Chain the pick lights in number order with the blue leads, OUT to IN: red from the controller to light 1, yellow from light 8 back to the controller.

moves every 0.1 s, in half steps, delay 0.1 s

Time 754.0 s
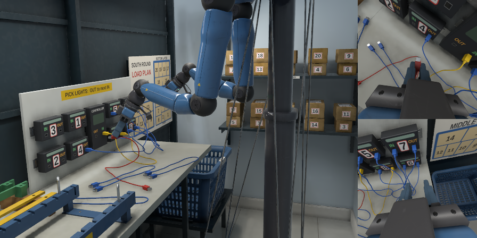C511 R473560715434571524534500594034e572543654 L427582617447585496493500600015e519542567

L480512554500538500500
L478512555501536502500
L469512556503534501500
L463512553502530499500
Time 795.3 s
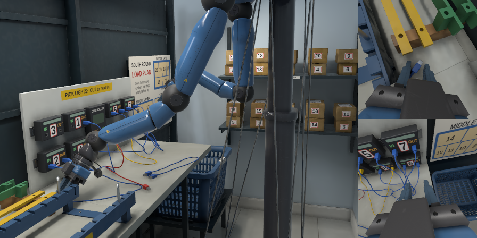C511 R473560715434571524534500594034e572543654 L392616530449577461439499579034e494535555

hold
hold
hold
hold
L507468507498504501500
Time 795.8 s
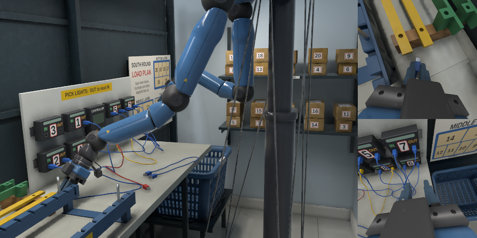C511 R473560715434571524534500594034e572543654 L392616530449577461439499579015e494535555

L513434516498510501500
L512420518500520500500
L506420520500530500500
L501430521500536500500
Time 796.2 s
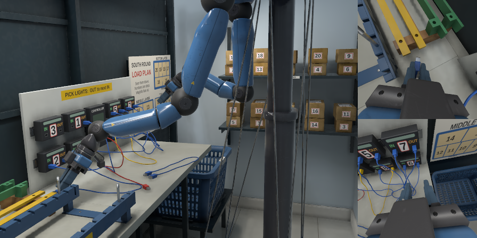C511 R473560715434571524534500594034e572543654 L394605533446576465446500584015e503539555

L498440523500536500500
L496444527500536500500
L495446532500536500500
L496448534500536500500
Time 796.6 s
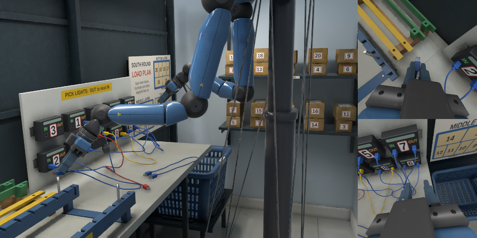C511 R473560715434571524534500594034e572543654 L394591538438576481470500596015e510541555

L498450537500536500500
L497450540500538500500
L496452541500538500500
L497454543500536500500
